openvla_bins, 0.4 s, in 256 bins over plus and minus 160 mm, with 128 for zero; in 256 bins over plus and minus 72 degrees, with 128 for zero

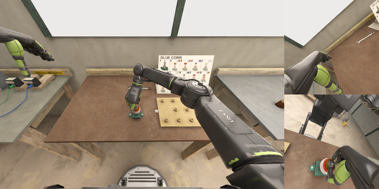R -39 77 591, -2 69 72, -41 66 -64, 17, tips 17 25 106, 17 69 107, 6 43 74, -10 40 66, -22 39 59. L -388 -112 359, 0 70 72, 0 72 -70, 96, tips 15 12 123, 21 -106 124, 4 -106 125, -13 -107 122, -28 -104 102. Base. Head 0 46. Camera 562, 0 -69 -72

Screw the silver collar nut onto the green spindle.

128 128 128 128 128 128 25 129 132 127 129 124 128 128 128 128 128 128 128 128 128 128 127 128 128 128 128 128 255 128 128 128 128 128 128 128 128 128 128 128 128 128 128 128 128 128 128 128 128
